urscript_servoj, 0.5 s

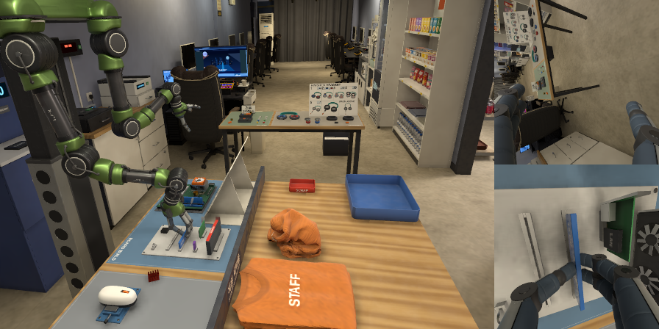R joints -14 4 75 6 -102 14, 458 -127 863, 28 0 -96, 96 0 28, 0, tips 0 -7 144, 12 9 146, -12 9 146. L joints 66 -6 123 0 -106 -1, 265 635 1122, 32 71 -62, -25 -57 -78, 126, tips 0 75 145, 12 -74 147, -12 -74 147. Torso joints 828. Base. Camera 939 -1167 1624, -18 90 -39, 98 18 -5
servoj([-0.2396, 0.0715, 1.3111, 0.0976, -1.7859, 0.2377]) # right
rq_move(255) # right
set_thumb([0.000, -0.007, 0.144]) # right
set_index([0.012, 0.009, 0.146]) # right
set_middle([-0.012, 0.009, 0.146]) # right
servoj([1.1586, -0.1016, 2.1490, 0.0055, -1.8429, -0.0110]) # left
rq_move(0) # left
set_thumb([0.000, 0.075, 0.145]) # left
set_index([0.012, -0.074, 0.147]) # left
set_middle([-0.012, -0.074, 0.147]) # left
set_torso([0.828])
set_base([0.000, 0.000, 0.0000])

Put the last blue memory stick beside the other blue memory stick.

servoj([-0.2626, 0.0564, 1.3892, 0.0868, -1.8525, 0.2140]) # right
set_thumb([0.000, 0.030, 0.114]) # right
set_index([0.012, -0.023, 0.125]) # right
set_middle([-0.012, -0.025, 0.125]) # right
set_base([0.000, 0.000, -0.0002])
